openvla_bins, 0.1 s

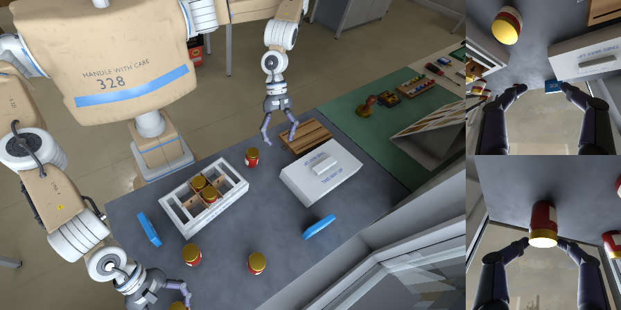R -135 383 539, 50 76 41, 60 -65 47, 42, tips 0 -30 146, 0 29 147. L 153 -51 729, 13 93 35, 96 -20 17, 55, tips 0 36 146, 0 -35 146. Base. Camera 741, 2 -57 -82

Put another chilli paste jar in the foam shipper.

128 128 128 128 128 128 48 128 127 129 128 129 130 128 128 128 128 128 128 110 128 128 128 128 128 128 128 128 128
